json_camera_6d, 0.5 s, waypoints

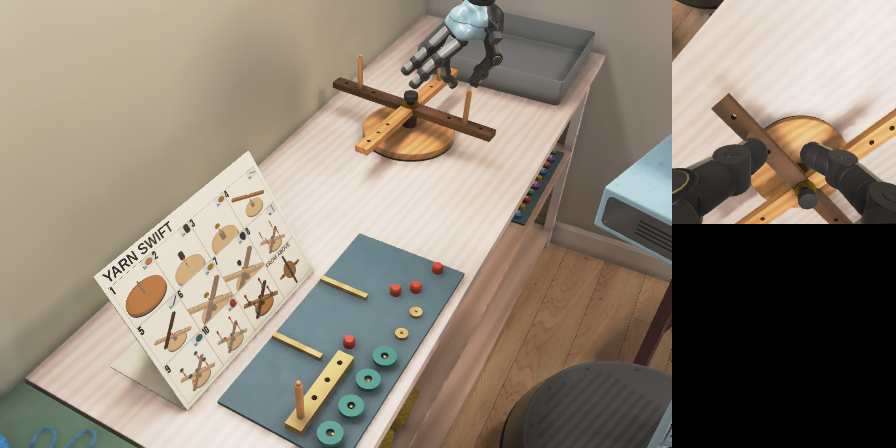R 279 -317 1527, -6 76 65, -97 10 -21, 26, tips 0 -26 176, 30 124 157, 0 24 178, -30 123 158. Base. Camera 1006, -1 -76 -65
{"arm": {"position": [0.279, -0.317, 1.527], "rotation": [0.228, 0.643, -0.731, -0.972, 0.100, -0.215], "gripper": 0.026, "thumb": [0.000, -0.026, 0.176], "index": [0.030, 0.124, 0.157], "middle": [0.000, 0.024, 0.178], "ring": [-0.030, 0.123, 0.158]}, "base": [0.000, 0.000, 0.000]}

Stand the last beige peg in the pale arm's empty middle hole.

{"arm": {"position": [0.190, -0.184, 1.400], "rotation": [0.234, 0.638, -0.733, -0.971, 0.118, -0.207], "gripper": 0.027, "thumb": [0.000, -0.026, 0.176], "index": [0.030, 0.124, 0.157], "middle": [0.000, 0.024, 0.178], "ring": [-0.030, 0.126, 0.156]}, "base": [0.000, 0.000, 0.000]}
